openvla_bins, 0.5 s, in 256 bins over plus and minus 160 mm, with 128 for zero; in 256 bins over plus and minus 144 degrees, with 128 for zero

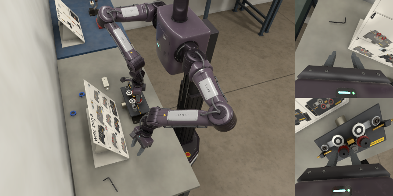R -55 -5 1444, 1 63 78, 7 -78 63, 38. L -58 266 1209, -36 76 54, -56 -64 52, 50. Base. Camera 1224, 0 -63 -77

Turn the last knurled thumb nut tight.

129 128 127 128 93 85 89 128 128 128 128 128 128 116 128 128 128
